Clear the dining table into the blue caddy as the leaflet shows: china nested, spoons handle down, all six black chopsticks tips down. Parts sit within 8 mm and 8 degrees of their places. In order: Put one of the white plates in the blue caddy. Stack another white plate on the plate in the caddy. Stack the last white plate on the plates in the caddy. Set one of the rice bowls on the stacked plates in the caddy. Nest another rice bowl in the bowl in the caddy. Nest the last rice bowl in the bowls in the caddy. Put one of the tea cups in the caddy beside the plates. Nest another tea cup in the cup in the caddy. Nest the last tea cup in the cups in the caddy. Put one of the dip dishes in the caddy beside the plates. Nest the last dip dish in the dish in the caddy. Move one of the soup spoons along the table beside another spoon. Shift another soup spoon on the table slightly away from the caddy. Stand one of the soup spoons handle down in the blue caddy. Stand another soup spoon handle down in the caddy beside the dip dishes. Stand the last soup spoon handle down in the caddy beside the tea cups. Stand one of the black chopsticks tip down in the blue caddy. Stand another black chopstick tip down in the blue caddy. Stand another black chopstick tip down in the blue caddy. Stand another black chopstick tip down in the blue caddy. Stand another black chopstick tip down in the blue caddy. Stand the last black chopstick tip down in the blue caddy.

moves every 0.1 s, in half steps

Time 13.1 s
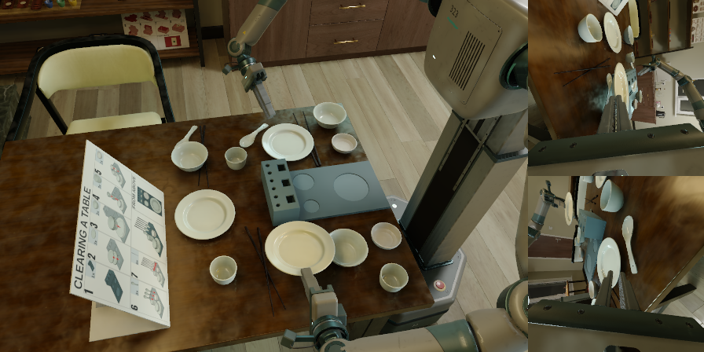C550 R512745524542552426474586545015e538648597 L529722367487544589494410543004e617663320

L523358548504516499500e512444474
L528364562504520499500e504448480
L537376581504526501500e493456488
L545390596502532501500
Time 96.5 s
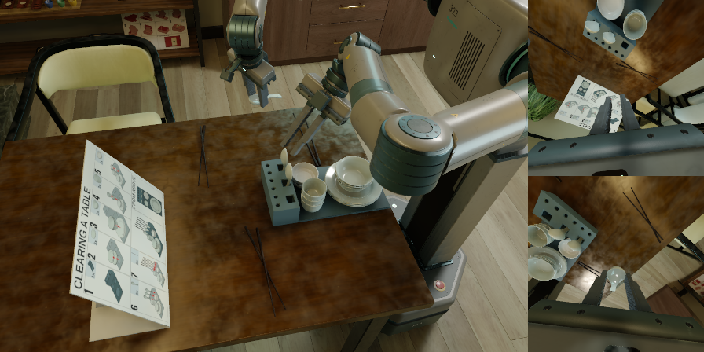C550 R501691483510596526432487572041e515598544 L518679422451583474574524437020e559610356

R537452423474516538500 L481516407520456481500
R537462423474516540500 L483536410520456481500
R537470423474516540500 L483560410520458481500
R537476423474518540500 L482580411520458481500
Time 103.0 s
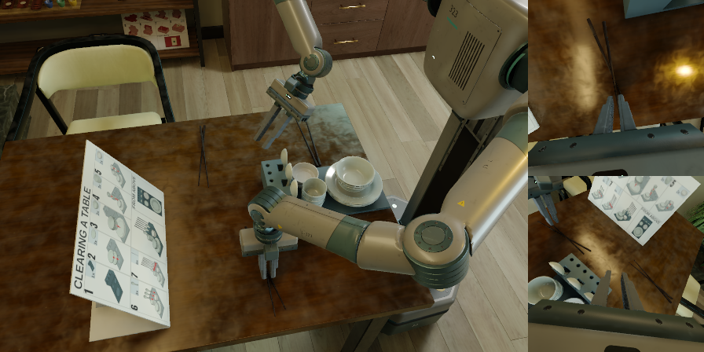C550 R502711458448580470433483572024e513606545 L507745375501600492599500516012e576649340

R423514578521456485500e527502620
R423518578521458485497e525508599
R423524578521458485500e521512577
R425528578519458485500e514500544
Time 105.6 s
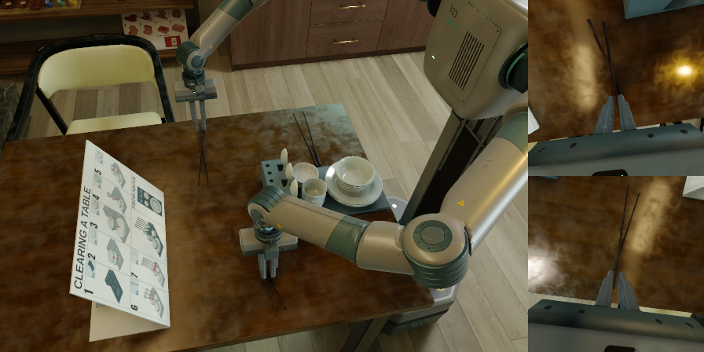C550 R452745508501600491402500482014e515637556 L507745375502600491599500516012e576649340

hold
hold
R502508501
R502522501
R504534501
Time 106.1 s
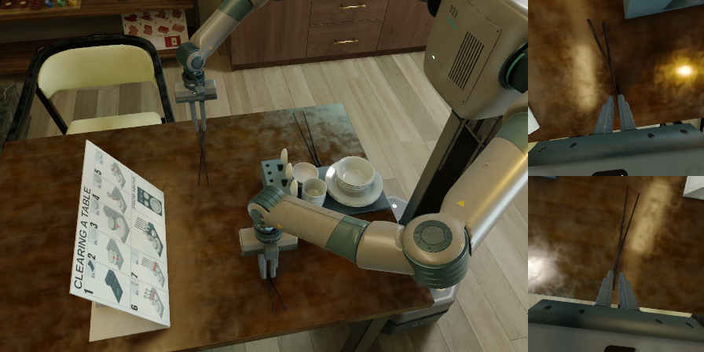C550 R452746508501600491402500482014e515638555 L507745375501600491599500516012e576649340

R504540501
R504536501
R504528501
R504518501
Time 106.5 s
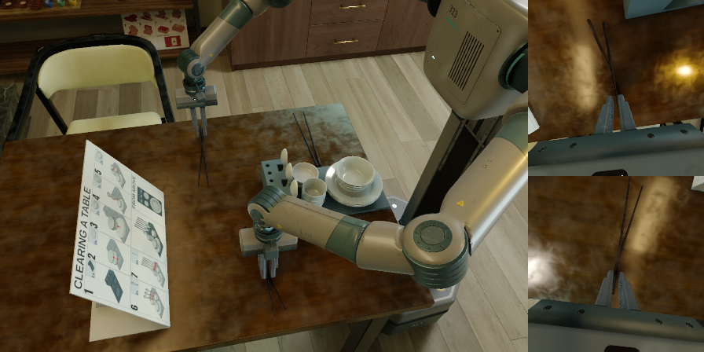C550 R452752508501600491402500482014e515642553 L507745375502600491599500516012e576649340

hold
hold
R502498499500500500486
hold
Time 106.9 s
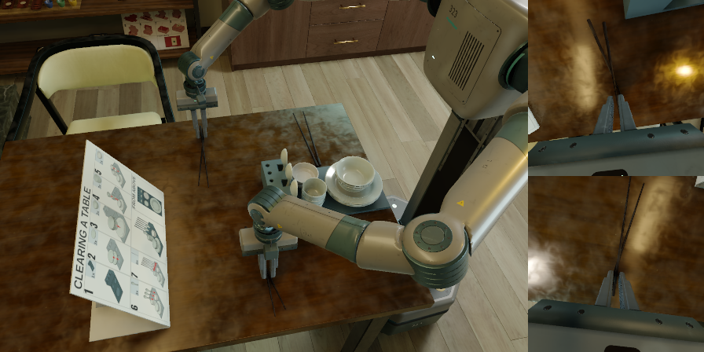C550 R452753508501600491402500482006e515643553 L507745375501600491599500516012e576649340

hold
hold
R502494501
R502476501
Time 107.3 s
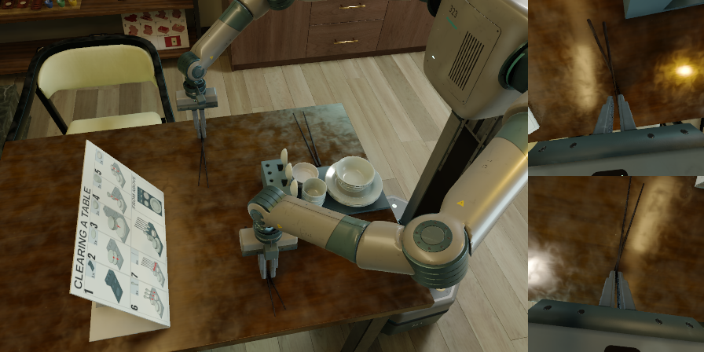C550 R452753508502600491402500482005e515643552 L507745375502600491599500516012e576649340

R504452499501500498500
R510426495502506494500
R518412489501512488500
R528416481504522478500
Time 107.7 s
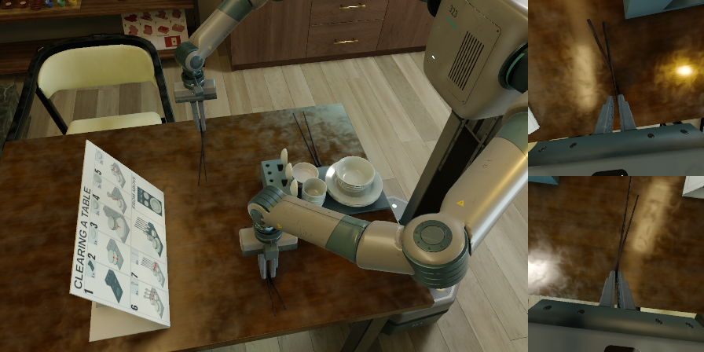C550 R453742507505600492401503486005e514637554 L507745375502600491599500516012e576649340

R537430473505528470500
R542442469506534466500
R546448465506536464500
R546450463506536464500
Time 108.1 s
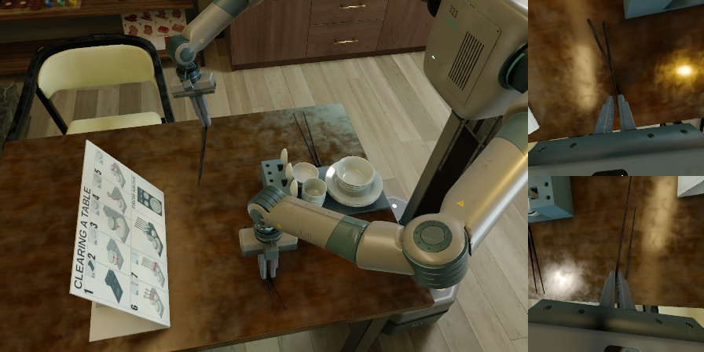C550 R459733502521598492402521505005e513634549 L507745375502600491599500516012e576649340

R546452463506536464500
R547452461506536464500
R547452461506538464500
R547452461506538464500
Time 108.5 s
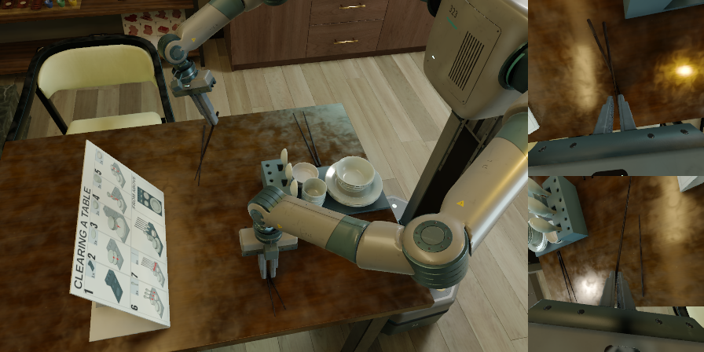C550 R466726496538592490411539525005e512634542 L507745375502600491599500516012e576649340

R545452461506538464500
R545452461506536464500
R544452463506536464500
R547452461507536462500
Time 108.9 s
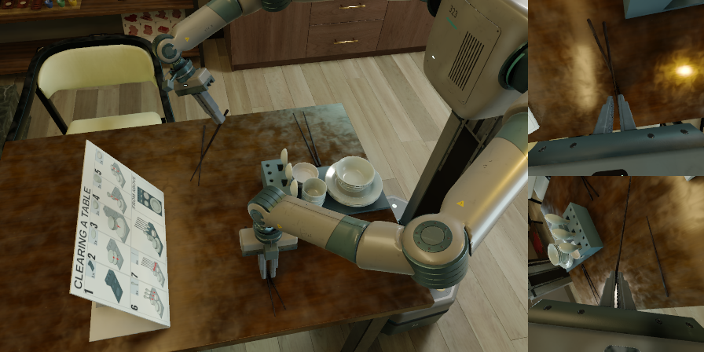C550 R472719490552584484427553543005e511635536 L507745375502600491599500516012e576649340

R547452461506536464500
R547452460506538464500
R547452461506538464500
R543454460506538464500
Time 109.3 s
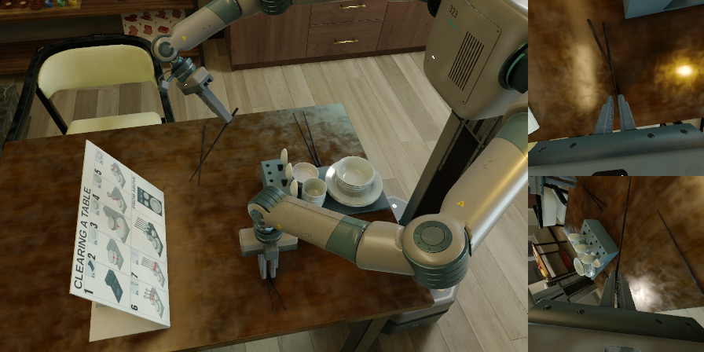C550 R478713484562575476447563557005e511637534 L507745375502600492599500516012e576649340

R541456460506536464500
R539456459506536464500e502508492
R539456459504538464500
R539456459504538464500
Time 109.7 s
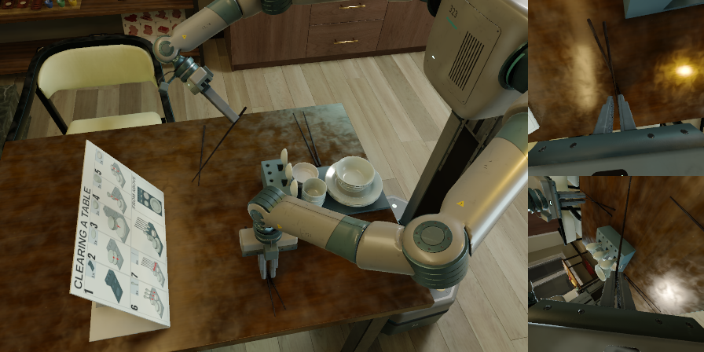C550 R485705477570561463476569569005e512637536 L507745375502600492599500516012e576649340

R539456459504538464500
R539458459506538464500
R537458459506538464500
R537460459507538462500
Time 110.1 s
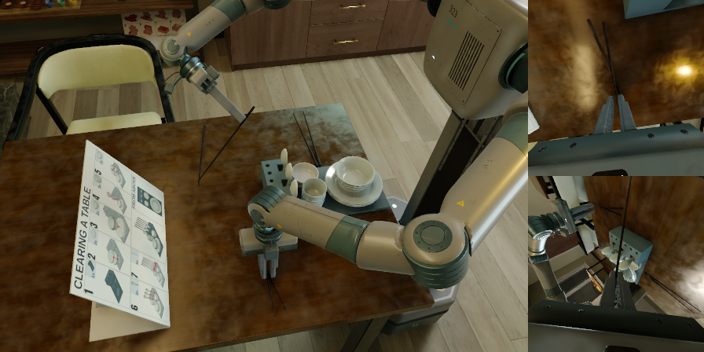C550 R490699470572549451504568573005e512637543 L507745375502600492599500516012e576649340

R535460458504538464500
R535462458504538464500
R535462460504538464500
R535462460504538464500
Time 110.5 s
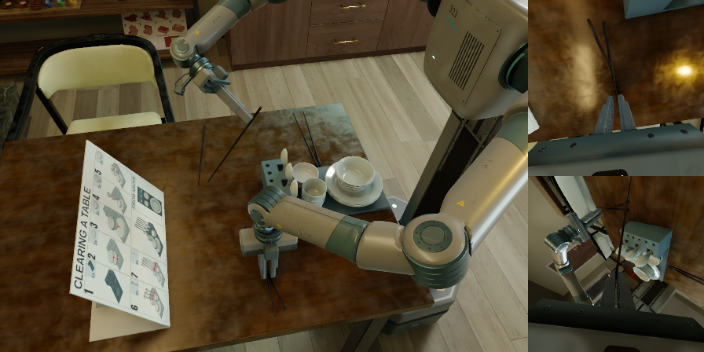C550 R496693463569537437532562572005e514637552 L507745375502600492599500516012e576649340

R533464460506538464500
R531466459506538464500
R531466459506538464500e513498548
R531468459504538464500e514498546
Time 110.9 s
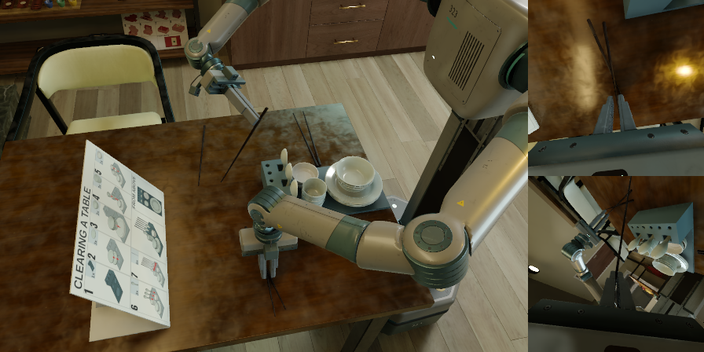C550 R500688457561527425558550564005e516637561 L507745375502600492599500516012e576649340

R531468459504538464500e516498546
R530470461506538464500
R528470460506538464500
R528470462506538464500
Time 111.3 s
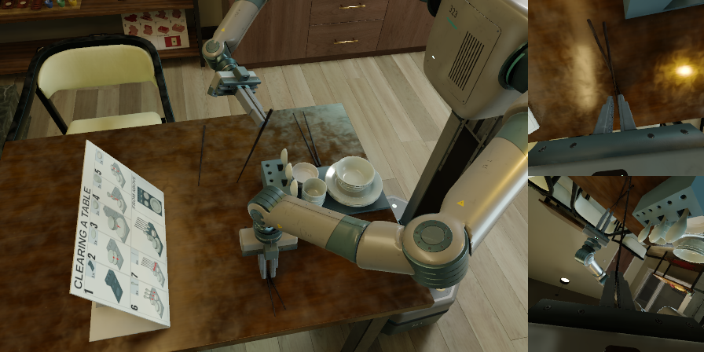C550 R505684450548519414578535552005e519636570 L507745375502600492599500516012e576649340

R528472462506538464500
R528472462506536464500
R528472462506536464500
R528474462506536466500
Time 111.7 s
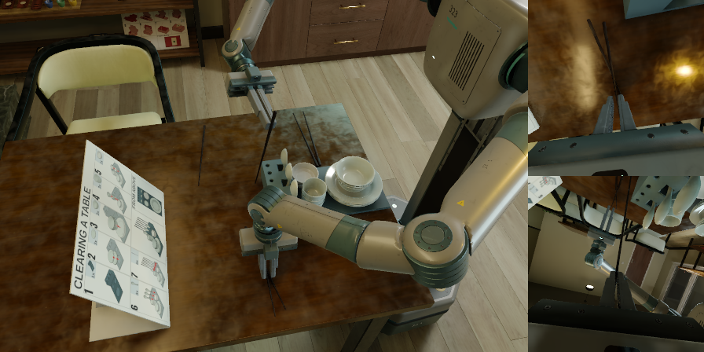C550 R508680445535514407591518537005e522636576 L507745375502600491599500516012e576649340

R527478464506536466500
R523492471504530472500
R516504480504522480500
R509510490
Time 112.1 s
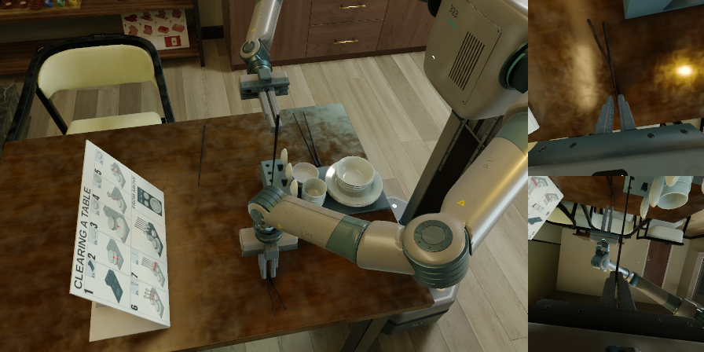C550 R512678440521513403598502521005e524638580 L507745375502600491599500516012e576649340

R506506495502506494500
hold
hold
hold
hold
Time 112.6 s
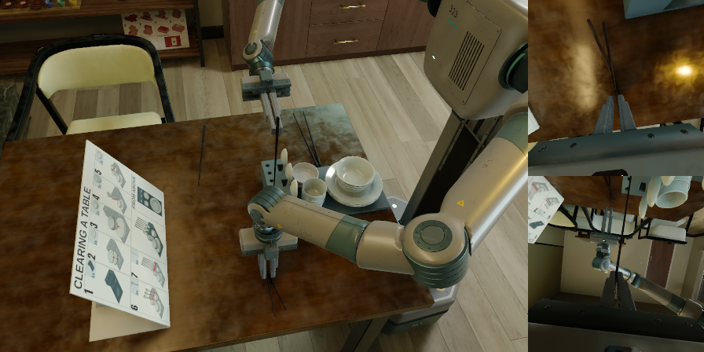C550 R512679439518513403598500518005e525640580 L507745375502600491599500516012e576649340

hold
R502512499 L502504501
R502528501 L502508501500498500500
R502548501 L502514501
R500560500499500502500 L502516499
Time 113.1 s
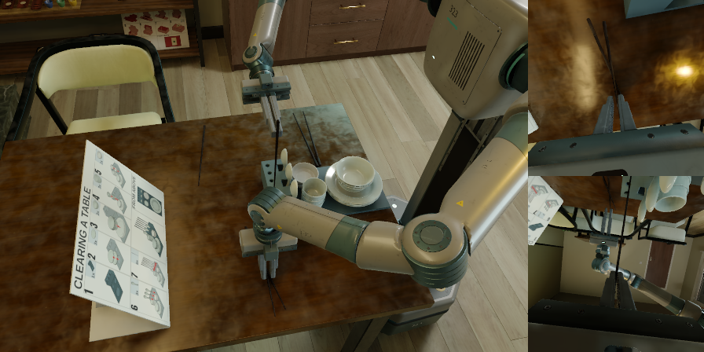C550 R512682439519513403598500519005e525642580 L507746375502600492599500517012e575650340

R500564500 L502516499
R502560501 L502516499
R502554501 L502516499
R502548501 L504518501500498500500
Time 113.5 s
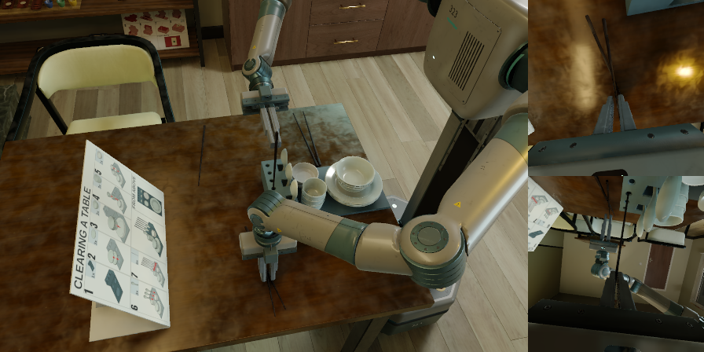C550 R512692439519513403598500519005e526649578 L507749375502600492599500517012e575652341

R502540501 L504518501
R502532501 L502516501
L502514501
R502510501 L502510501
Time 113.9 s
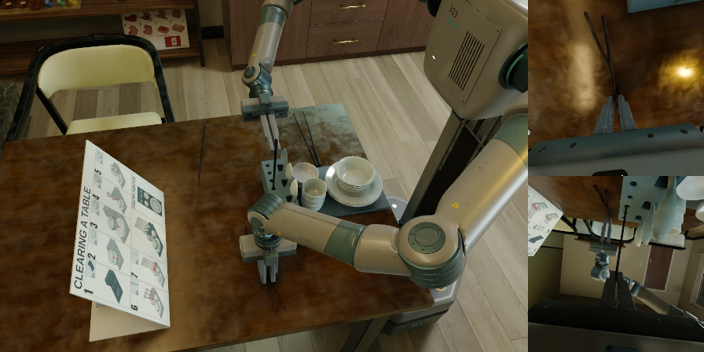C550 R512699439518513403598500519005e526653577 L507752375502600492598500518012e575653342

L502510501
L502508501
hold
hold
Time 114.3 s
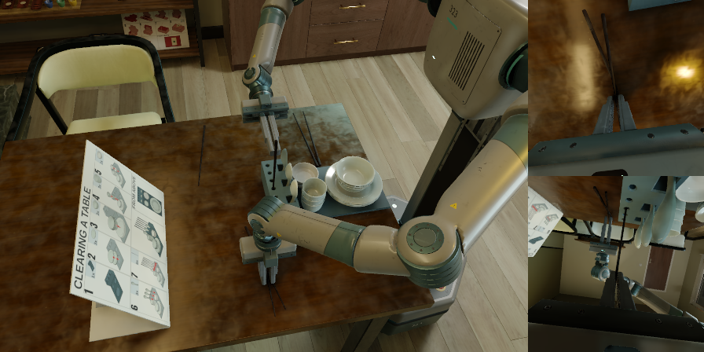C550 R512699439518513403598500519005e526653577 L507754375502600492598500518012e575654342

hold
R502498501500500500512 L502498501499500502488
hold
hold
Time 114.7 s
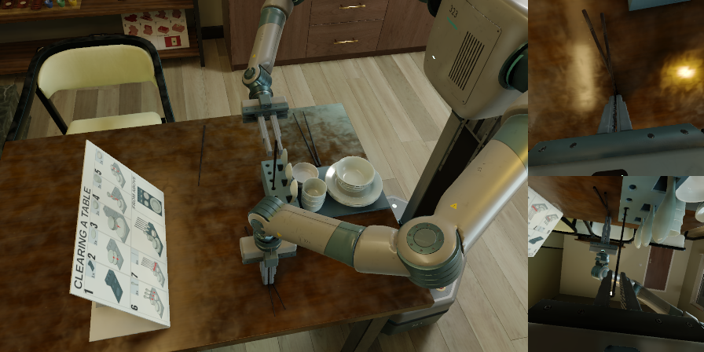C550 R512699439518513403598500519017e526653577 L507754375502600492598500518004e575654342

hold
R501496511 L502488499
R498492529 L502470499
R494486548 L503442505504500501500
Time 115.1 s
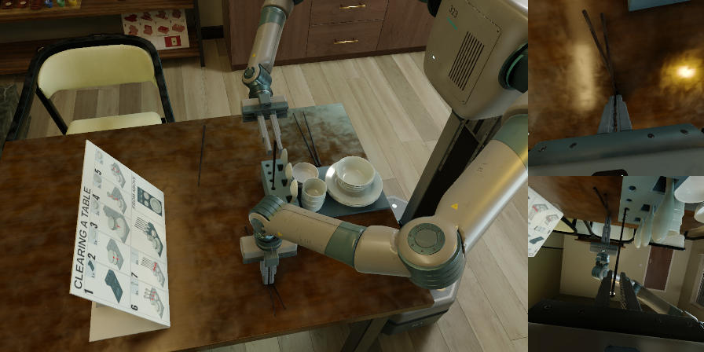C550 R511699441518513403598500519017e527653578 L507752375501600491598500518004e576654341

R490478564 L502414515510500501500
R476484574504502501500 L504404528520500502500e515458471
R458502581512504501500 L506410543532500503500e525464466
R436528583520506502500 L507424554542500506500e533482464
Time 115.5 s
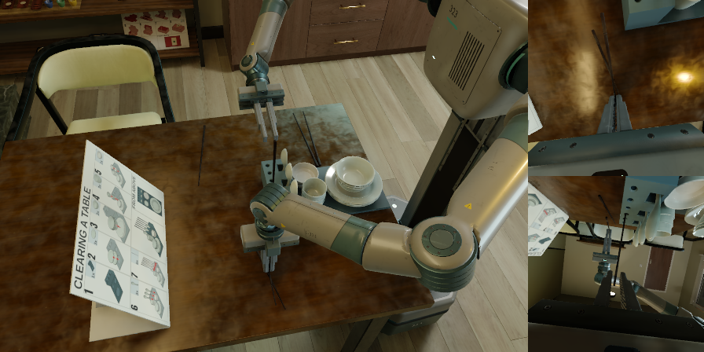C550 R508697451517515403598500518017e529648585 L507739379500600500598500518004e578648337

R422550583527506502500 L509434561548500508500
R413566585530506503500 L509438563550500508500
R408572586532508503500e482460484 L508442565550500508500
R406574587532508503500 L508444565550500508500
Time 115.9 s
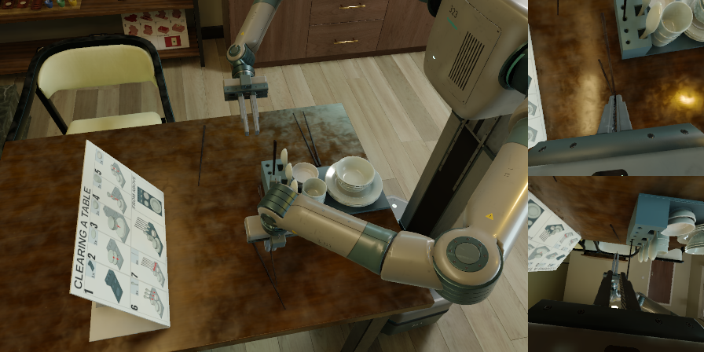C550 R494706465514530405599499514017e528641587 L508729389495597525598500518004e585647331

R406574587532508503500 L508448565550500508500
R405574589534508504497 L508450565551500511500
R405574589534508504500 L509452563551500511500
R405574589534510504500 L509454563552500509500
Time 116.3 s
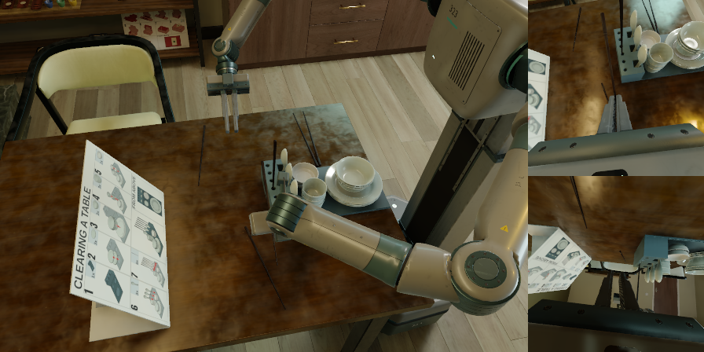C550 R479719479509546412600499510014e526637583 L509722399491586550598500518004e592651328

R405574589534510504500 L509456561550500508500
R405574589534510504500 L507458560550500508500
R405572589534508504500 L507460560550498508500e526550503
R416574582530508503500e479538442 L509464561550498508500e527554508
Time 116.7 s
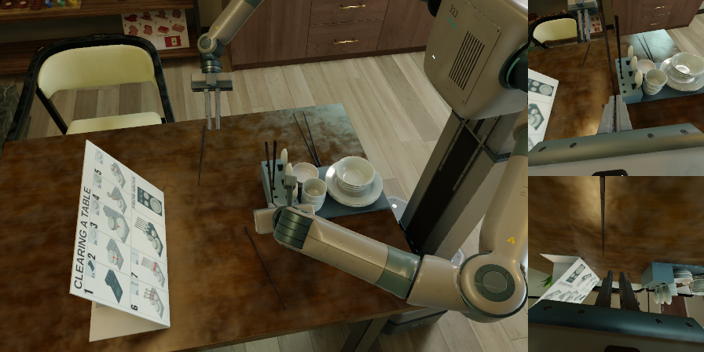C550 R465729491505559420600499505014e522638576 L510716408488572569598500518004e597658327

R430574567526508503500 L510468559550498508500e526560512
R453570549518506503500 L510470559551500511500e524568519
R473556528 L509472557551500511500
R488540513506502502500 L509474557551500511500
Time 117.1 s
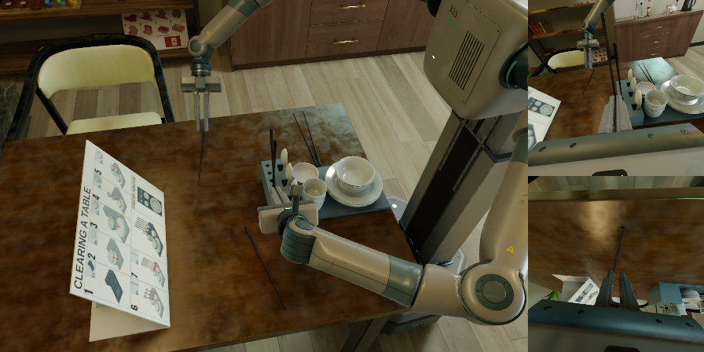C550 R454741501502569428600500502014e520645569 L511711417484550585598500518004e601668329

L510478557550500508500
L511482555550500508500
L510486553550498508500
L509496546543498508500
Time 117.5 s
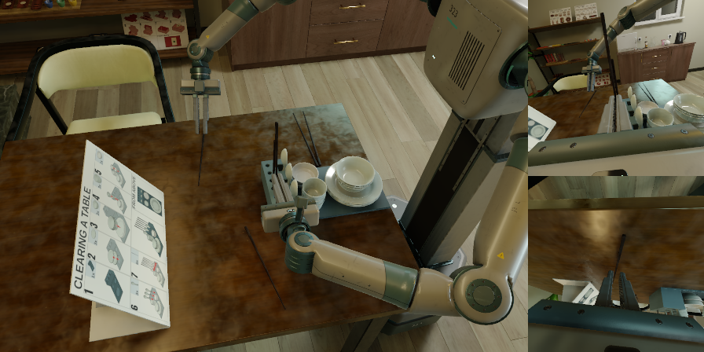C550 R453745502501570429600500501014e520647567 L512708427483521596598500518004e605681335

L507508533534498506500
L506512521522498504500
L505510512
hold
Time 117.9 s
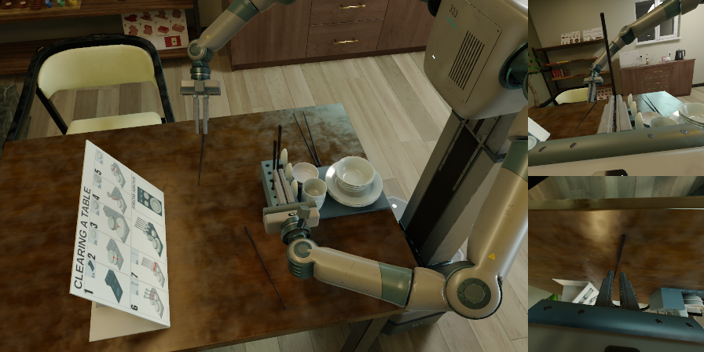C550 R453745502501570429600500501014e520647567 L513709432481506598598500519004e607690342

L502502501502500501500
hold
hold
L502498501
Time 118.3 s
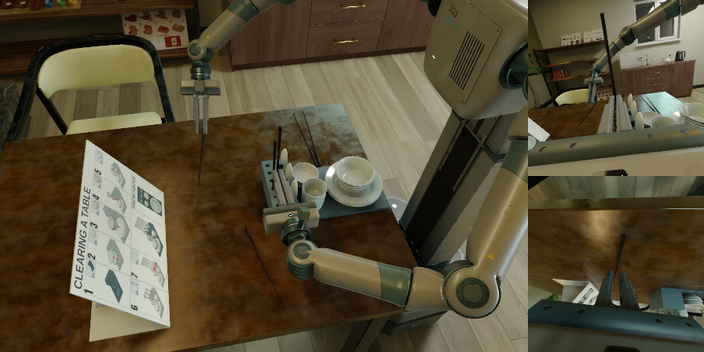C550 R453745502501570429600500501014e520647567 L513710432481505598598500519004e607691342

R504500501 L502508501e491498502
R504506501 L504528501
R504512501 L502548499498500501500
R502516501 L504566501
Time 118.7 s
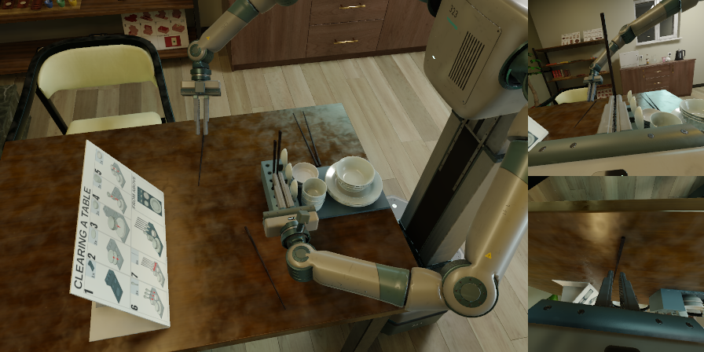C550 R453746502501570429600500501014e520648567 L513714432481505598598500519004e606692343

R502516501 L504572501
R504518501 L502568501498500501500
R504520501 L502560499
R504520501 L502548501498500499500
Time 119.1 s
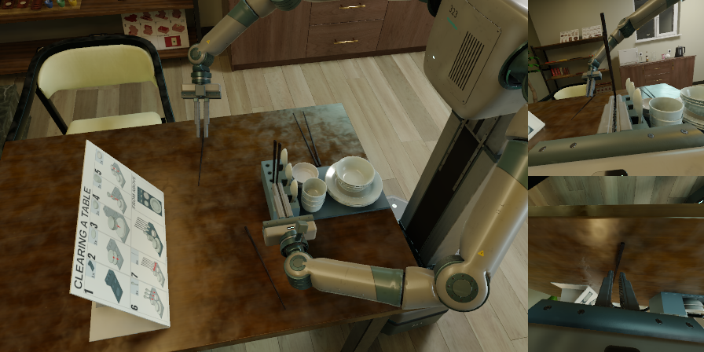C550 R453750503501570429600500502014e520651565 L513725432481506598598501519004e606696348

R502518499 L502534501e489506516
R502514499 L502520501
R502512499
R502510499
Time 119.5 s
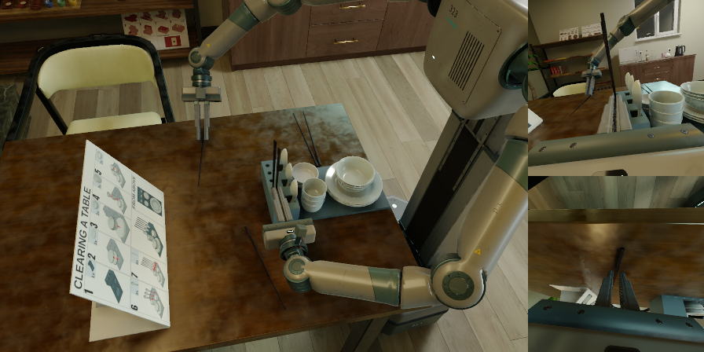C550 R453753502501570429600500501014e521654563 L513729432482507598598500519004e605697349

hold
hold
R504500501
hold
R504498501500500500486 L502498499500500500513
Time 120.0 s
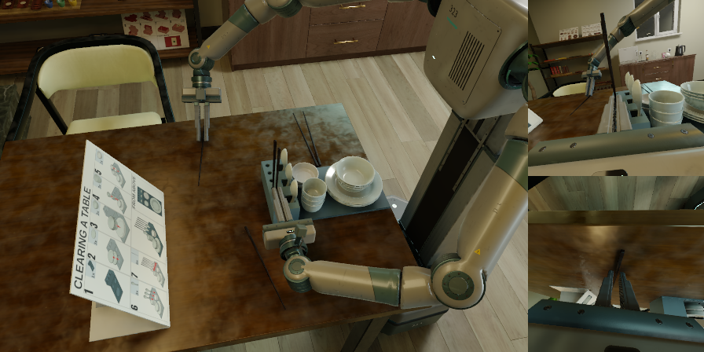C550 R453754502501570429600500502014e521655562 L513729432481507598598500519004e605697349

hold
hold
hold
hold
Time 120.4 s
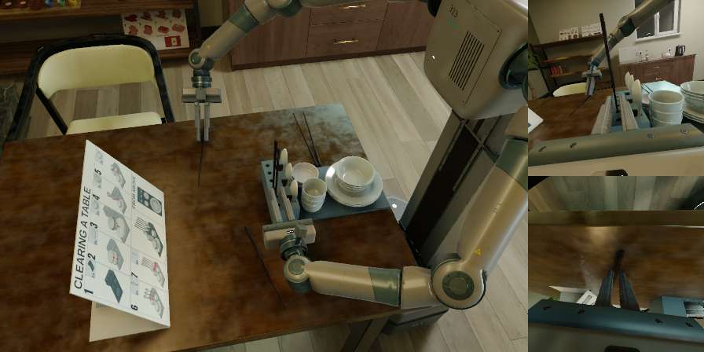C550 R453754503501570429600500502005e521655562 L513729432482507598598500519017e605697349

hold
hold
hold
R502486499 L505496489
R502468499 L506492471
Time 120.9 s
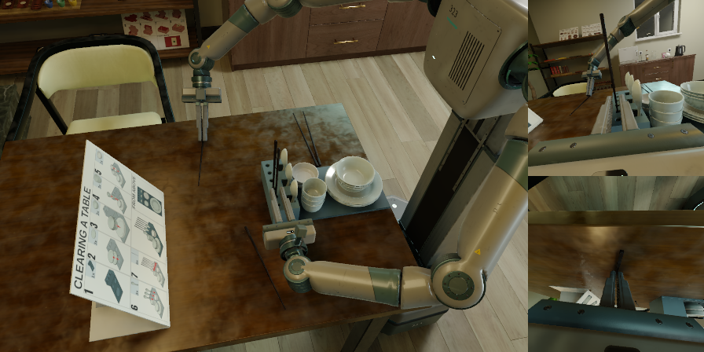C550 R453754503501570429600500502005e521655563 L513729432482507598598500519017e605697349

R507438496503498503500 L511484449
R515410490507492506500 L513474433496500499500
R528394481513486514500 L509476434487498496500
R540396470517478520500e499386546 L499486448473498492500e498446449
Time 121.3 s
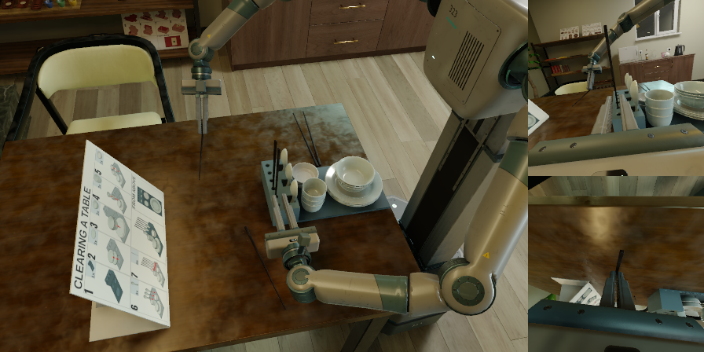C550 R454742501500573431600503504005e520642570 L515726423481509598598500519017e608694344

R548406464522474525500e503396538 L490500464462496489500e488436449
R551414461523470528500e504406528 L484512475456494487500e479430452
R552418459525470530500e505412518 L481518480452494486500e481452472
R552420457525468530500e504416509 L481522480450494485500e464428467
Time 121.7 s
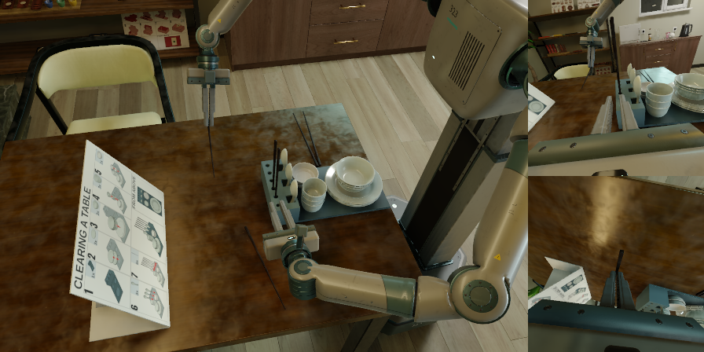C550 R462728496499581441597516520005e521625576 L512727418480531593598498522017e606684336

R552422457525468530500e502420499 L481522480450494485500e456422471
R550426456525468530500e501420490 L481520478448494487500
R550430456527468531500e500428485 L483520480448494485500
R550432456526470531500e499434481 L483520478448494485500
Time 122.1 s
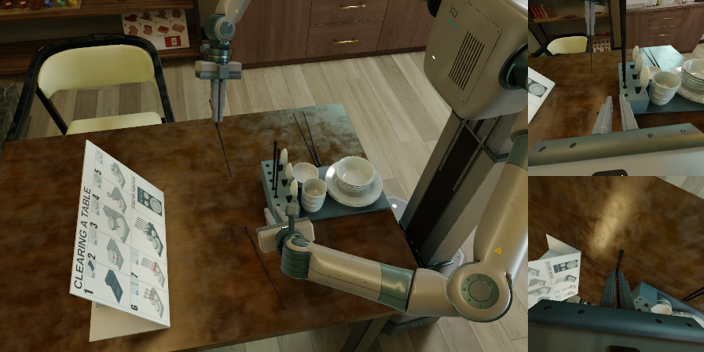C550 R470717489494587452588528539005e522612576 L509731415481557580597496525017e600672332

R550434458526470531500e498444479 L481518478450494485497
R548438458525470530500e497454476 L481518478450494485497
R548442458525468530500e496468478 L481516478448494485500
R546444457525468530500e494482477 L484516477448494485500
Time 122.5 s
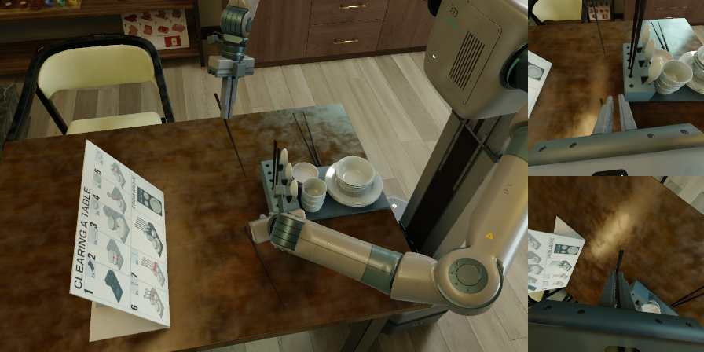C550 R476708483487591461576534555005e522603573 L507734412484575564596495529014e590661332

R546446457526470533500e491482468 L482516476448494485500
R546448455524470532500 L483514474448494485500
R546452455524470532500 L483512474448494487500
R546456455525470530500 L483512472448494487500
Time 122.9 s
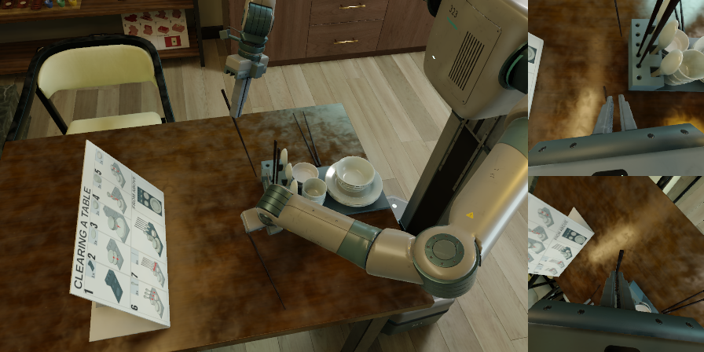C550 R484700476477593471559537572005e521599568 L504737408490591540594495533014e579653338

R546458455526470531500 L483510472448494487500
R546460455526470531500 L484510475448494485500
R546464455526470531500e484478425 L484514477450494485500
R546466455525470530500e485488423 L486526477452494486500
